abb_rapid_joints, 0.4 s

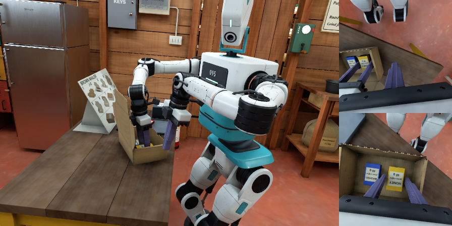R joints 87 17 -99 88 -84 84 -116, 418 -42 35, -17 -2 -98, -11 99 0, 65. L joints 90 43 -87 127 84 -86 90, 381 121 121, 15 -9 -98, -10 99 -10, 0. Torso joints 318. Base. Camera 681 860 541, -36 -87 -34, -93 35 8
T_ROB_R: MoveAbsJ [86.9,16.8,-99.0,88.3,-83.5,84.2,-115.5], vmax, fine, tool0;
T_ROB_R: g_MoveTo 65.1;
T_ROB_L: MoveAbsJ [90.0,43.4,-87.2,127.0,83.7,-86.2,90.1], vmax, fine, tool0;
T_ROB_L: g_MoveTo 0.0;
Set_torso [317.7];
Set_base [0.0,0.0,0.0];

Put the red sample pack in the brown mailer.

T_ROB_R: MoveAbsJ [91.7,19.3,-95.5,91.5,-79.3,89.1,-114.1], vmax, fine, tool0;
T_ROB_R: g_MoveTo 70.1;
